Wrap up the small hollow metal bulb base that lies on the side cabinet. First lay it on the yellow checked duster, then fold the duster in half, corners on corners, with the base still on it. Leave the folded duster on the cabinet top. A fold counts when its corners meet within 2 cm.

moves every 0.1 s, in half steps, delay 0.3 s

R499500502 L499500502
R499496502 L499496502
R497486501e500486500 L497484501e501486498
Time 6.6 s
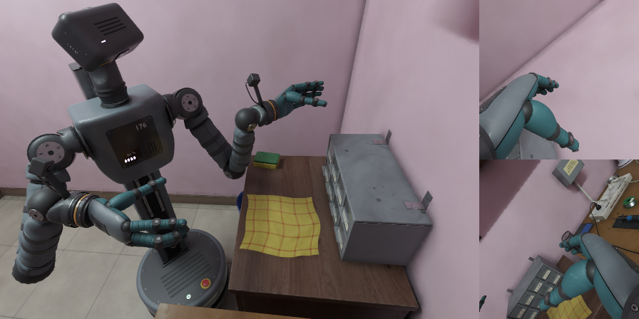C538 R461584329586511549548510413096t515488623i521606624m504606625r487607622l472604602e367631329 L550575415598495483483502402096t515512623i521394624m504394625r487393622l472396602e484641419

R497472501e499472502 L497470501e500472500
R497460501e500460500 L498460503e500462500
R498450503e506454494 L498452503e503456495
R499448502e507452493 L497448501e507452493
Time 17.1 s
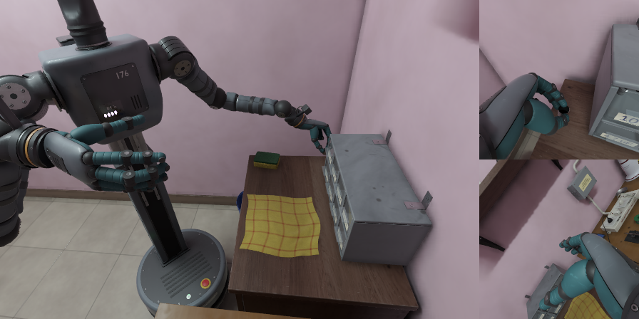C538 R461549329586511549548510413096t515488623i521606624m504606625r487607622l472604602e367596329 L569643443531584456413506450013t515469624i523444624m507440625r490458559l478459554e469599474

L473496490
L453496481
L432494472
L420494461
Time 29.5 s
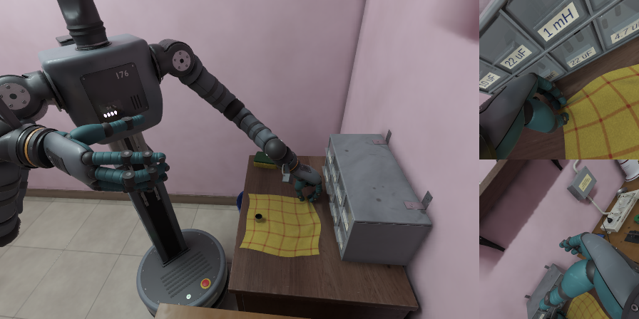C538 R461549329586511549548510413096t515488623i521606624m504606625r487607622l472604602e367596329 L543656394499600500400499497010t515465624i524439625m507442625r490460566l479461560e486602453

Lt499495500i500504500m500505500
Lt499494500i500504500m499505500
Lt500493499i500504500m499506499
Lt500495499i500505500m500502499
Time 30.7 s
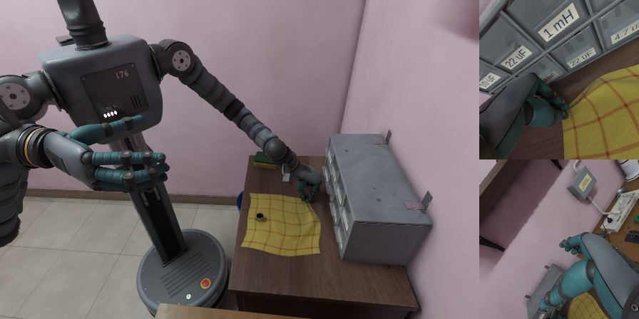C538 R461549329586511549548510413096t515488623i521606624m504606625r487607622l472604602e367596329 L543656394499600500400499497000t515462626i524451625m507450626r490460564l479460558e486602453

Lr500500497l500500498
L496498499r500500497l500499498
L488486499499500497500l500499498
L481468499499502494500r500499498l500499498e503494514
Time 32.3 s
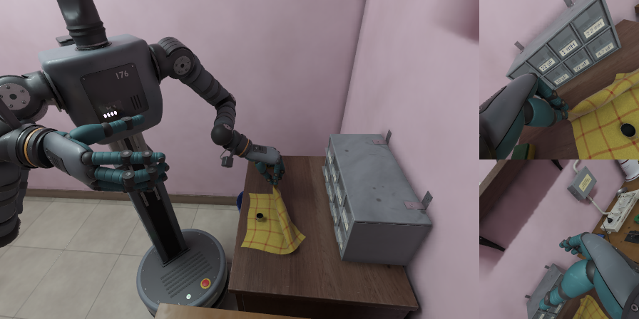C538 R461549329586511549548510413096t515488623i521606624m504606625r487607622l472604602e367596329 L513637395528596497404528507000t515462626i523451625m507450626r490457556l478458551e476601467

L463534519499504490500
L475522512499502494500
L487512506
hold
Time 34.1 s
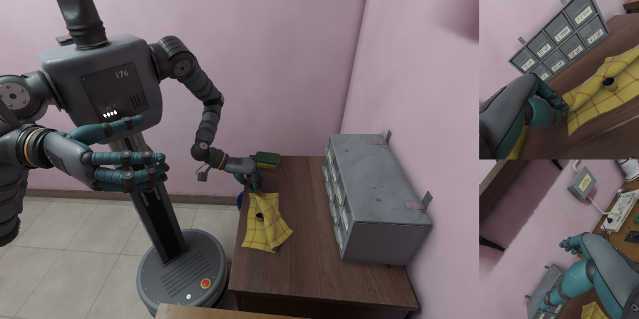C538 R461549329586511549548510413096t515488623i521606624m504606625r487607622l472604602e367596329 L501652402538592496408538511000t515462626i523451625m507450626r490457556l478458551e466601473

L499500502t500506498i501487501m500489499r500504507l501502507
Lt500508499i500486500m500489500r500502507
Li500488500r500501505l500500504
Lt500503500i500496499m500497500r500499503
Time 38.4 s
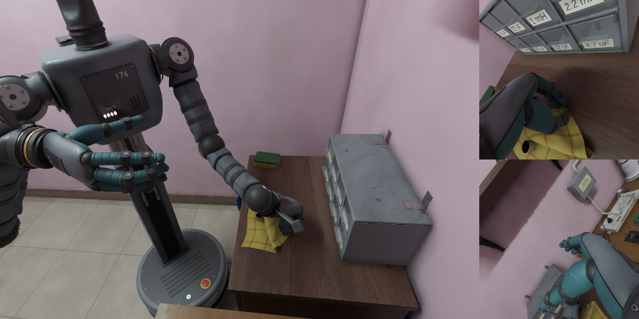C538 R461549329586511549548510413096t515488623i521606624m504606625r487607622l472604602e367596329 L524656364499600499424499435012t515467624i524439625m507440625r490460566l478461559e470608406

Lt500496500i500505500m500505500
Lt500496500i500505500m500505500
Lt500495500i500505500m500505500
Lt500494500i500506499m500505500
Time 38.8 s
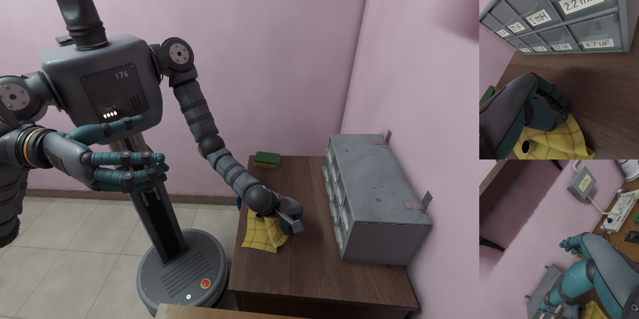C538 R461549329586511549548510413096t515488623i521606624m504606625r487607622l472604602e367596329 L524656364499600499424499435002t515462624i524445625m507447625r490460566l478461559e470608406

Lt500492499m500502499
Lt500492498i499504499m499504498
Lt501487496i498506498m499507497r500500498l501500498
Lt501483494i497507497m499509496r500500497
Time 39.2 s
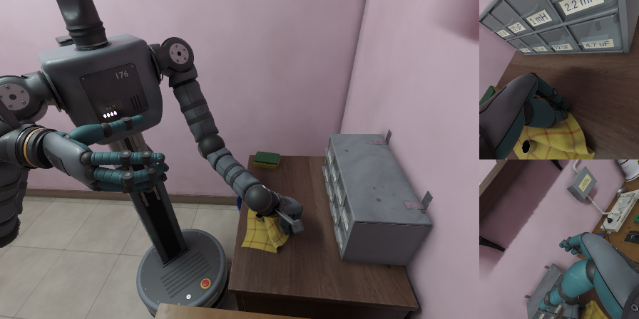C538 R461549329586511549548510413096t515488623i521606624m504606625r487607622l472604602e367596329 L524656364499600499424499435000t515462626i525450626m507449627r490460566l478461559e470607406

Lr500500497l501500497
Lr500500497
Lr500500497l501500498
Lr500500497l500500498
L498500503r500500497l500500498
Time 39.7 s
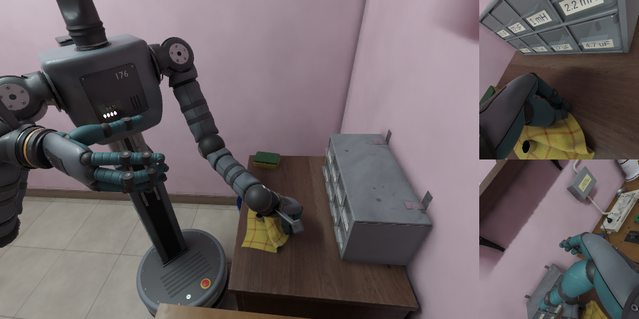C538 R461549329586511549548510413096t515488623i521606624m504606625r487607622l472604602e367596329 L524656364499600499424499435000t515461626i524451625m507450626r490460563l479461556e470607406

L491488506499504497500r500500497l500500498
L483472508501510496500r500499497l500499498
L476456511503516492500
L470448513502518489500l500499499
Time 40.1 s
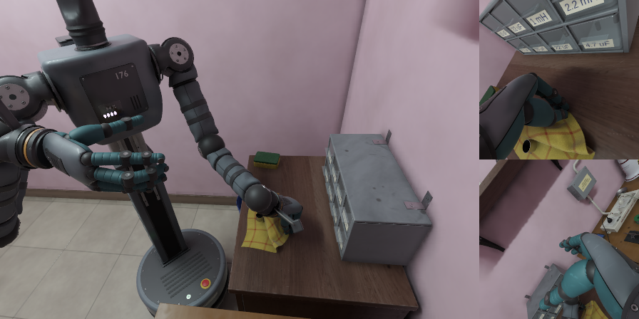C538 R461549329586511549548510413096t515488623i521606624m504606625r487607622l472604602e367596329 L523655364500600499423499436000t515461626i524451625m507449627r490460559l479461554e469608407

L468450512502520489500r499499499l500499499
L468456508504522491500e498510528
L468464505505524489500r500499499l500499499
L469470503504528486500r500498499
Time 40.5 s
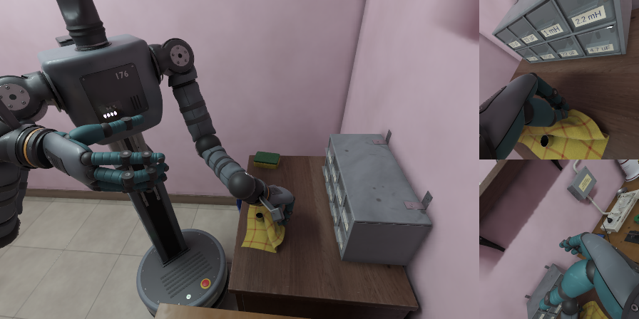C538 R461549329586510549548510413096t515488623i521606624m504606625r487607622l472604602e367596329 L518646366506600500417505445000t515461626i524451625m508449627r490459557l479459552e466611412

L467474502504530486500
L466478501504530486500
L462486496503530488500
L461496491503528488500
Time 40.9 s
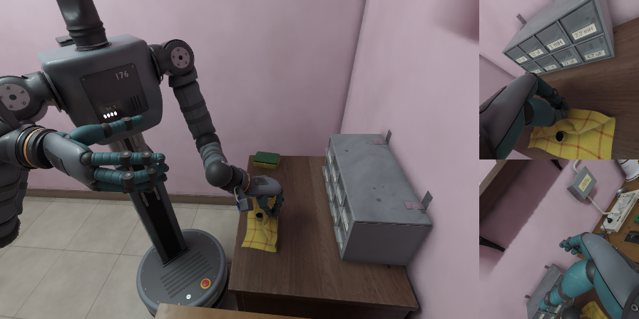C538 R461549329586511549548510413096t515488623i521606624m504606625r487607622l472604602e367596329 L511638367517599501407516466000t515461626i524451625m508449627r490457556l478458551e465614421

L462510485504528486500
L464526478504530486500
L468538476504530486500
L473540475504528486500
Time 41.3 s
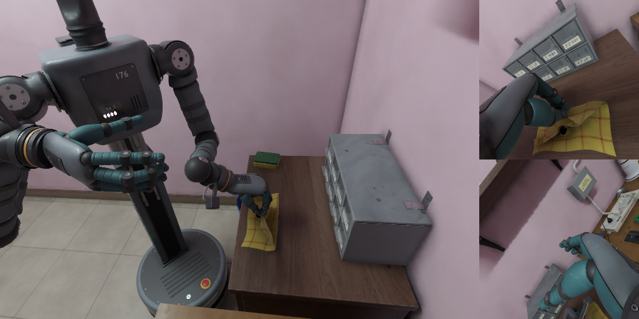C538 R461549329586511549548510413096t515488623i521606624m504606625r487607622l472604602e367596329 L503637364527596500404527488000t515461626i524451625m508449627r490457556l478458551e463615427

L480534480502522489500
L486524486500516493500
L492514494501510496500
hold
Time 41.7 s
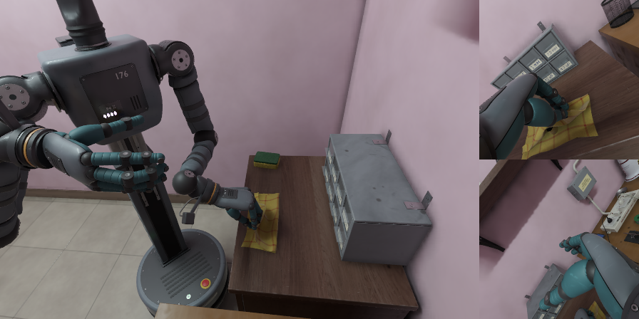C538 R461549329586511549548510413096t515488623i521606624m504606625r487607622l472604602e367596329 L497644359535593497407536507000t515461626i524451625m508449627r490457556l478458551e462615429

hold
hold
hold
hold
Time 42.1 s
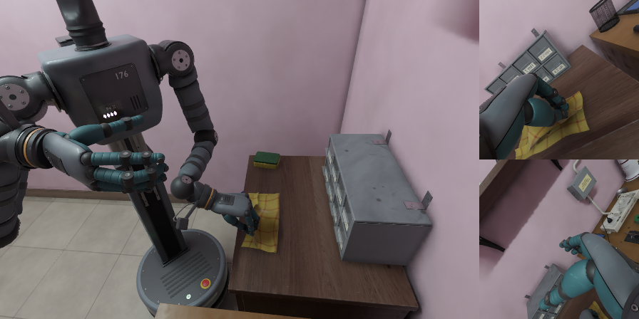C538 R461549329586511549548510413096t515488623i521606624m504606625r487607622l472604602e367596329 L496646357538592495408538513000t515461626i524451625m508449627r490457556l478458551e462615431

L495508497498500492500
L490518493497500483500
L486524493498500482500e494500487
L487526494498500484500
L493522496
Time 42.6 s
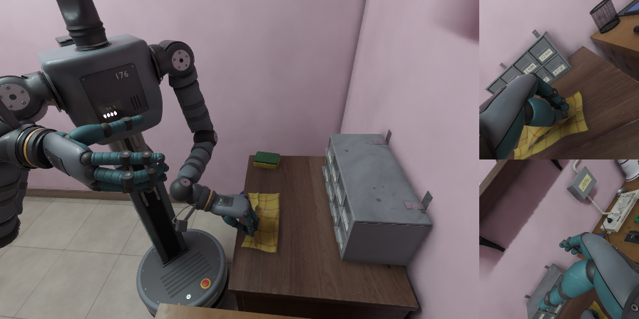C538 R461549329586511549548510413096t515488623i521606624m504606625r487607622l472604602e367596329 L495648357543590494411544512000t515461626i524451625m508449627r490457556l478458551e461616430

L496518499
Lt501489496i499502499m498504497r500501502l500501501
L499502502t500500498i500494500m499495498r500501504l500501503
L499500502498500499500t500507499i501486502m499489499r500503507l501503506
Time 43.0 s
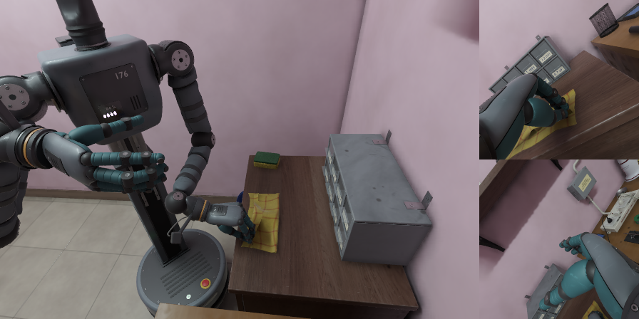C538 R461549329586511549548510413096t515488623i521606624m504606625r487607622l472604602e367596329 L494653355550587494414550512000t515461626i524451625m508449627r490457556l478458551e459616428

Lt500509499i500488500m500489499r500502507l501502507
L501500503500500500500t500508500r500501505
Li499498499m500498500
Lr500500502
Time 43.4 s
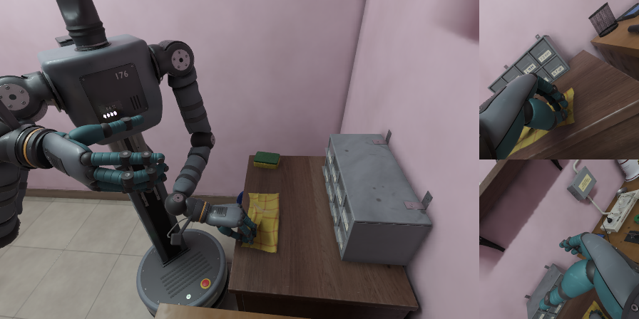C538 R461549329586510549548510413096t515488623i521606624m504606625r487607622l472604602e367596329 L493654355550586493415551511011t515465624i524439626m506440625r490460563l479461557e459616428

Lr500500501l500500501
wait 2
L503498507501500513500t500506500i500494500m500494500
L508496510504500527500
L511496512503500531500
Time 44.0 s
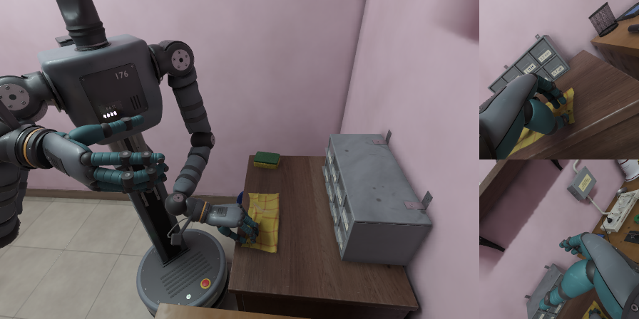C538 R461549329586510549548510413096t515488623i521606624m504606625r487607622l472604602e367596329 L494654355550586493414550512017t515469624i523437625m506438625r490460566l478461560e459616428

L510496514503500531500
L508500513504500529500
L508504510504500529500
L507506507504500529500
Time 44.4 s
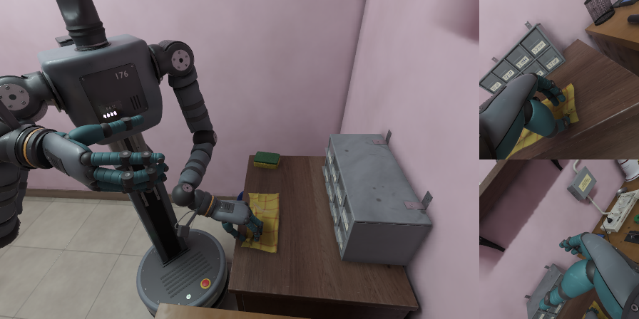C538 R461549329586510549548510413096t515488623i521606624m504606625r487607622l472604602e367596329 L495653357530595496405530513028t515475624i523432625m506432625r490460566l478461560e461615431

L506506506503500528500e525494495
L502504504501500517500e524494497
L501500503
hold
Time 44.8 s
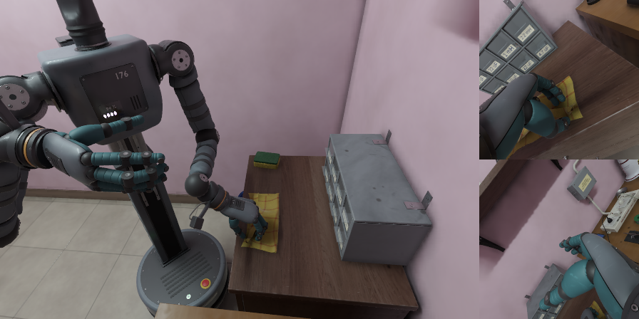C538 R461549329586510549548510413096t515488623i521606624m504606625r487607622l472604602e367596329 L495655359508600499401508513028t515475624i523431625m506432625r490460566l478461560e465615431

Lt500498500i500503500m500503500
Lt500496500i500505500m500505500
Lt500496500i500505500
Lt500496500i500505500m500505500
Lt500497500i500505500m500505500
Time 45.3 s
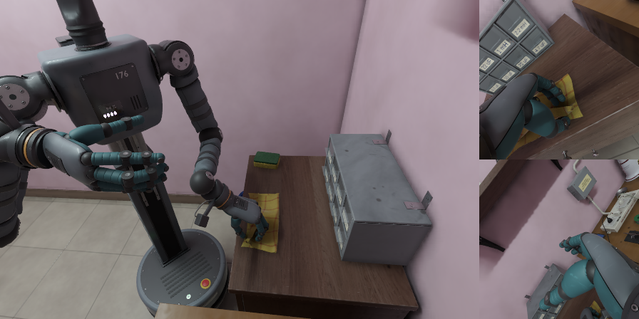C538 R461549329586511549548510413096t515488623i521606624m504606625r487607622l472604602e367596329 L495655359506600499401506513027t515475624i523432625m506432625r490460566l478461560e466614431

Lt500497500i500505500m500505500
Lt500497500i500505500m500505500
Lt500496500i500505500m500505500
Lt500496500i500506500m500505500
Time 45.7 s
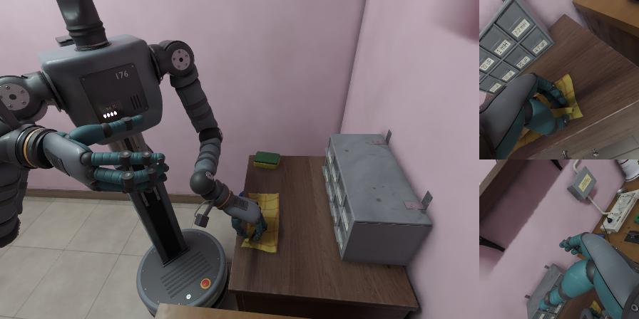C538 R461549329586511549548510413096t515488623i521606624m504606625r487607622l472604602e367596329 L495655359506600499401506513015t515469624i523440626m506440625r490460566l478461560e466614431

Lt500496500i500506500m500505500
Lt500496500i500506499m500505500
Lt500496500i500506499m500505500
Lt500496500i500505499m500505500
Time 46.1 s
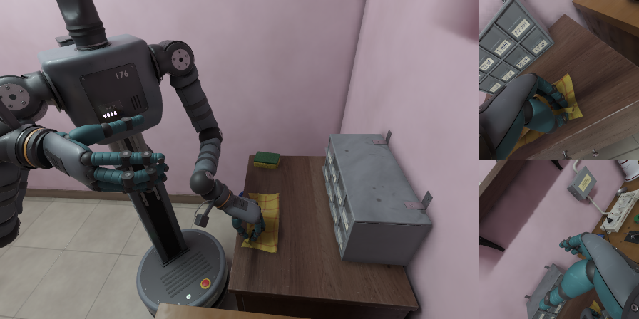C538 R461549329586511549548510413096t515488623i521606624m504606625r487607622l472604602e367596329 L495655359506600499401506513004t515465624i524446626m506446625r490460566l478461560e466614431

Lt500495500
Lt500493500
Lt500496499
Lt500491497i498505498m499506497r500500499l500500499
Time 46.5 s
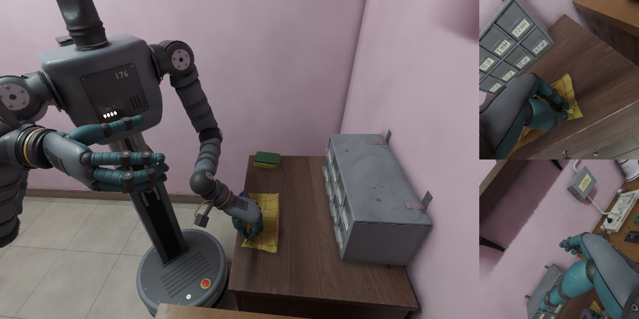C538 R461549329586511549548510413096t515488623i521606624m504606625r487607622l472604602e367596329 L495655359506600499401506513000t515463625i524451625m506450626r490460566l478461560e466614431

Lt501487496i498506498m499508496r500500497l501500497
Lt501487496
Lr500500497l501499497
Lr500500497l501499497
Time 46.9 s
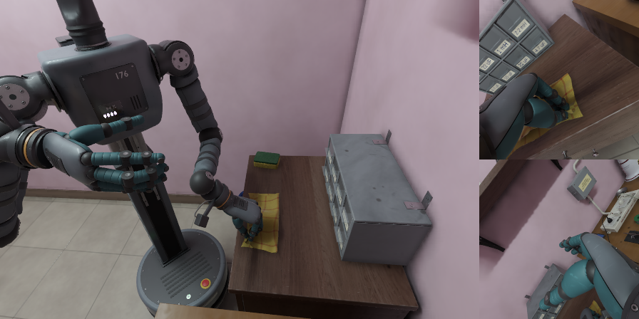C538 R461549329586511549548510413096t515488623i521606624m504606625r487607622l472604602e367596329 L495655359506600499401506513000t515463625i524452625m506451627r490460565l478461559e466614431

Lr500500497
Lr500500497l500500498
L499498502501500498500r500500497l500500498
L492486504499500487500l500500498
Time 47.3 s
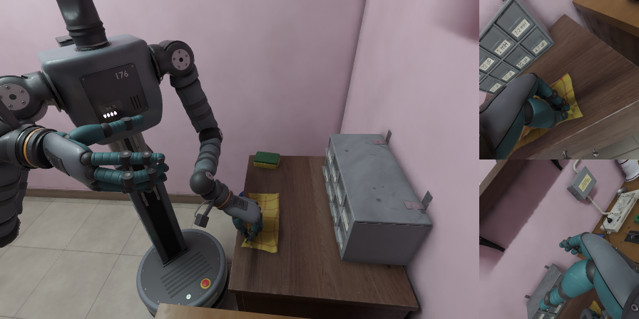C538 R461549329586511549548510413096t515488623i521606624m504606625r487607622l472604602e367596329 L495655359506600499401506513000t515462625i525452625m507451627r490460561l479460555e466614431

L482478505496500473500r500499498l500499498
L472484506495500468500
L469498503495500468500
L471510500497500469500r499499499l500499499
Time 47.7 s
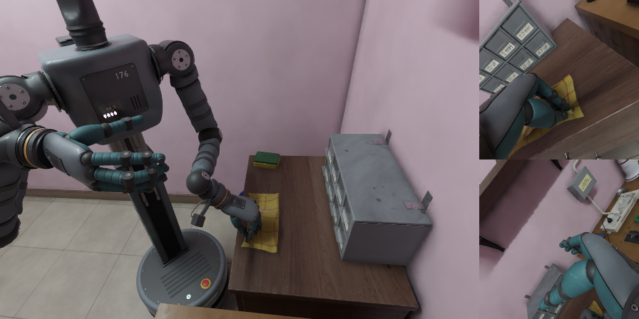C538 R461549329586511549548510413096t515488623i521606624m504606625r487607622l472604602e367596329 L494652359516599498402516513000t515462625i525452625m507451627r490460558l479460552e464615432

L477514499497500472500
L486510500497500483500r500499499
Lr500498499
hold
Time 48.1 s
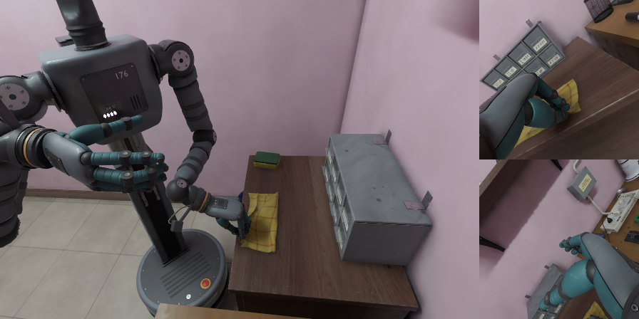C538 R461549329586511549548510413096t515488623i521606624m504606625r487607622l472604602e367596329 L489653359539592495409539512000t515462625i525452625m507451627r490459557l478459551e459616432

hold
hold
hold
hold
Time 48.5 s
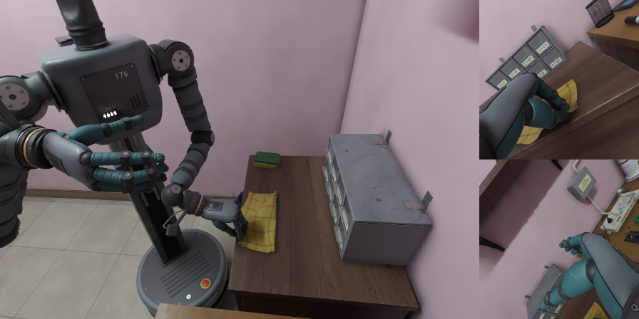C538 R461549329586511549548510413096t515488623i521606624m504606625r487607622l472604602e367596329 L488654359541591494410541512000t515462625i525452625m507451627r490457556l478458551e459616432

L503502502499500487500
L506504502497500479500
L511504502498500484500
L513502502499500494500
L511500502
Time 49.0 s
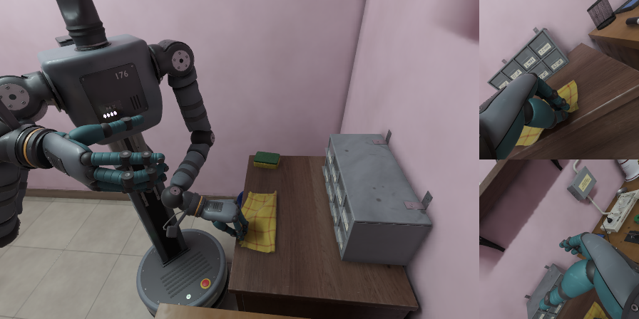C538 R461549329586511549548510413096t515488623i521606624m504606625r487607622l472604602e367596329 L489654359548588494413548512000t515462625i525452625m507451627r490457556l478458551e458616431

hold
hold
hold
Lt501489497i498503499m499505497r500500501l500500501
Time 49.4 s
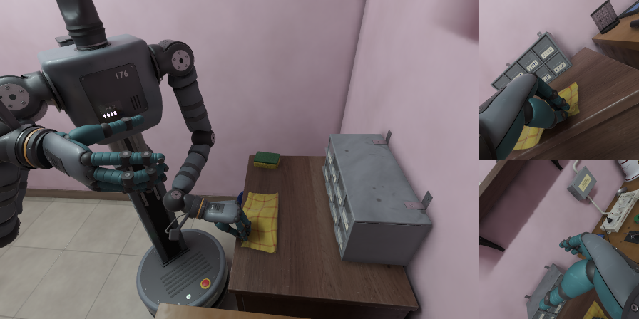C538 R461549329586510549548510413096t515488623i521606624m504606625r487607622l472604602e367596329 L491654359550586493414550512000t515462625i525452625m507451627r490457556l478458551e459616431

Lt500496498i499496501m500498498r500502503l501501503
Lt500504499i500488502m500490499r500501505l501502507
Lt500507499i501487500m500488499r500501505l500501505
Lt500508499i500486499m499489500r500501503l500501503
Lt500504500i500492499m500495500r500500502l500500502
Li500497500r500500502
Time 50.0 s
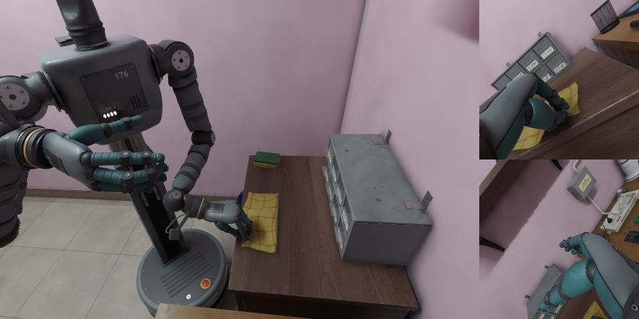C538 R461549329586511549548510413096t515488623i521606624m504606625r487607622l472604602e367596329 L491654359550586493414550512002t515463624i524447626m507445625r490459560l479460556e459616431

Lr500500502l500500502
Lr500500502
Lr500500502
hold
Lr500501501l501500500
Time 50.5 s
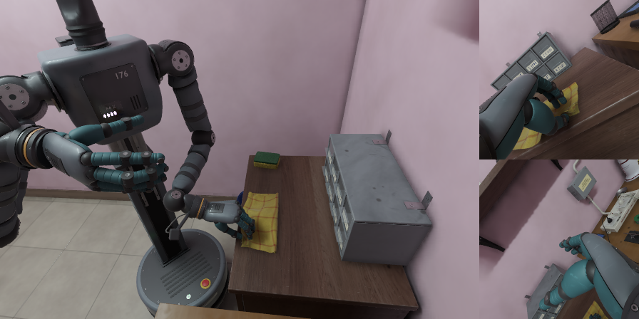C538 R461549329586511549548510413096t515488623i521606624m504606625r487607622l472604602e367596329 L491654359550586493414550512017t515469624i524438626m507438625r490459564l478461559e459616431

hold
L491496503
L475490505
L471476507
L481458507
L499452509502500508500t500505500i500495500m500495500e512498503
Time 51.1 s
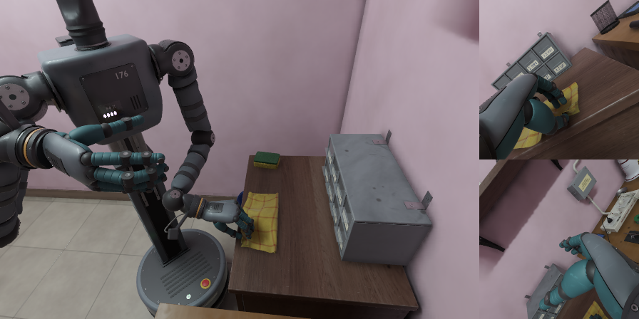C538 R461549329586511549548510413096t515488623i521606624m504606625r487607622l472604602e367596329 L489653359550586493414550512017t515469624i524438626m507438625r490460566l479461559e458616431

L517460511503500521500t500507500i500493500m500493500
L528468512503500531500
L532472514506500535500t500503500
L531474511504500534500
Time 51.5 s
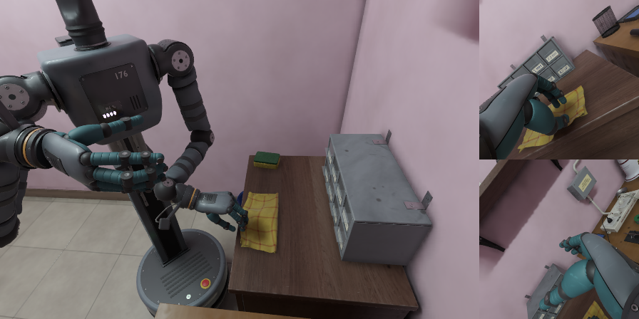C538 R461549329586510549548510413096t515488623i521606624m504606625r487607622l472604602e367596329 L488644361543590494411543512024t515473624i524434626m507433625r490460566l479461559e460616433

L529478510503500531500
L521484509503500521500
L508492506501500510500
hold
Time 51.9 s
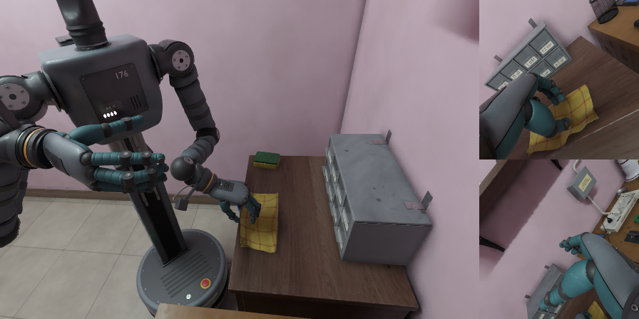C538 R461549329586511549548510413096t515488623i521606624m504606625r487607622l472604602e367596329 L494639363518598497403518513030t515476624i524431626m507431625r490460566l479461559e464615433

hold
hold
hold
L492486497500500493500t500502500i500498500m500498500
L484470492498500484500t500507500i500492500m500492500
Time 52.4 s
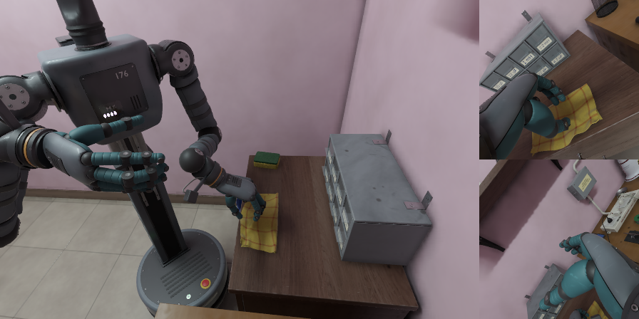C538 R461549329586511549548510413096t515488623i521606624m504606625r487607622l472604602e367596329 L495638364514599498402514513030t515476624i524431626m507431625r490460566l479461559e465615433

L476458486497500479500
L473452487497500476500
L477460487496500481500
L484472492497500486500e503498478
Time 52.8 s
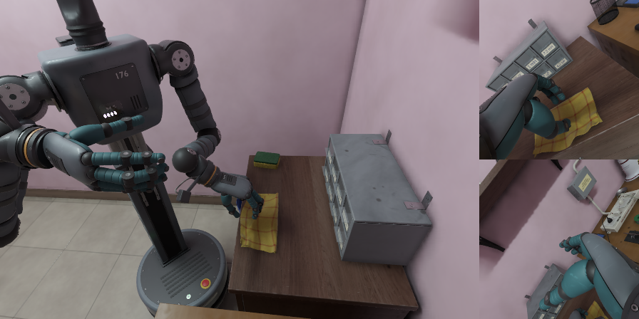C538 R461549329586511549548510413096t515488623i521606624m504606625r487607622l472604602e367596329 L492633362524597497404524513042t515481624i524424626m507424625r490460566l479461559e464615430

L492486497
hold
hold
hold
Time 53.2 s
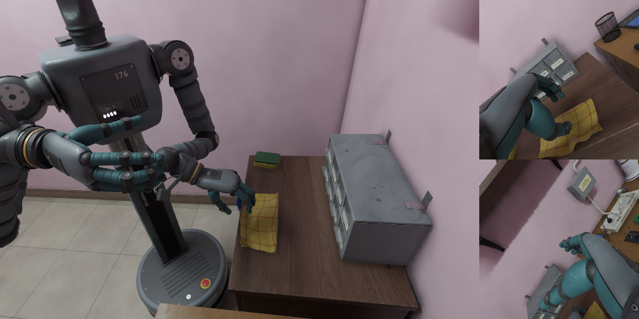C538 R461549329586510549548510413096t515488623i521606624m504606625r487607622l472604602e367596329 L489626359534594495407535513045t515483624i524423626m507423625r490460566l479461559e464615426

hold
hold
hold
hold
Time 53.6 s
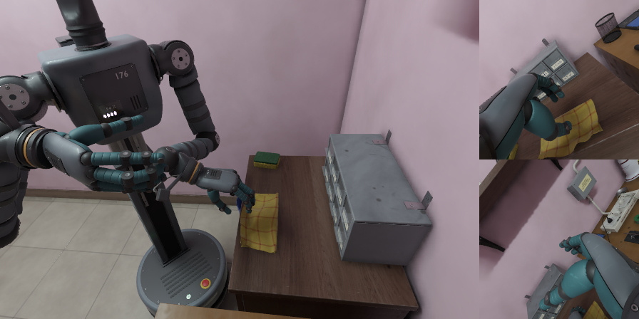C538 R461549329586510549548510413096t515488623i521606624m504606625r487607622l472604602e367596329 L489626359534594495407534513045t515483624i524423626m507423625r490460566l479461559e464615426

hold
hold
hold
hold
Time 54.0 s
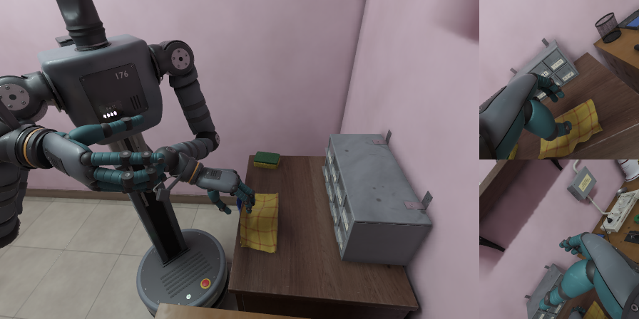C538 R461549329586511549548510413096t515488623i521606624m504606625r487607622l472604602e367596329 L489626359534594495407534513045t515483624i524423626m507423625r490460566l479461559e464615426

done
